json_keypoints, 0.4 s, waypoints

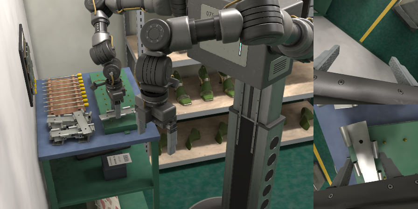R 318 -415 84, 1 0 -100, -34 -94 0, 59. L 600 185 415, 0 0 -100, 0 100 0, 110. Base. Camera 1184 882 1105, -54 -64 -54, -75 66 -2
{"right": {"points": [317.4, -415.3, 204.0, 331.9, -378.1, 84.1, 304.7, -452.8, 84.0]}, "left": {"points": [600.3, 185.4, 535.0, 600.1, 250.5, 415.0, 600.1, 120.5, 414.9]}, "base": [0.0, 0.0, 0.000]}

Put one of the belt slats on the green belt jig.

{"right": {"points": [303.9, -409.7, 187.0, 319.0, -378.8, 67.1, 288.9, -439.8, 66.9]}, "left": {"points": [600.5, 185.4, 534.9, 600.3, 250.5, 415.0, 600.4, 120.5, 414.9]}, "base": [0.2, 0.0, 0.001]}
